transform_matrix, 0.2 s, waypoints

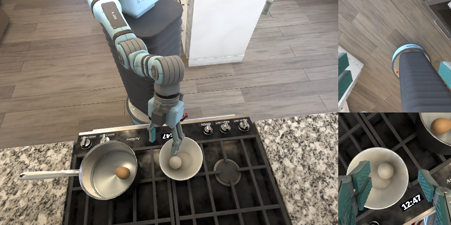R 555 -469 364, 20 -38 -90, -97 -19 -14, 70. L 552 212 446, 0 0 -100, 0 -100 0, 120. Camera 702 -605 905, -32 36 -87, 78 63 -3
right matrix: 0.119 -0.973 0.199 0.555 -0.907 -0.188 -0.377 -0.469 0.404 -0.135 -0.905 0.364; gripper: 0.070
left matrix: 1.000 0.000 0.000 0.552 0.000 -1.000 0.001 0.212 0.000 -0.001 -1.000 0.446; gripper: 0.120

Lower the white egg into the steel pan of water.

right matrix: 0.260 -0.945 0.197 0.565 -0.859 -0.319 -0.401 -0.455 0.442 -0.065 -0.895 0.356
left matrix: 1.000 0.000 0.000 0.552 0.000 -1.000 0.000 0.212 0.000 0.000 -1.000 0.446
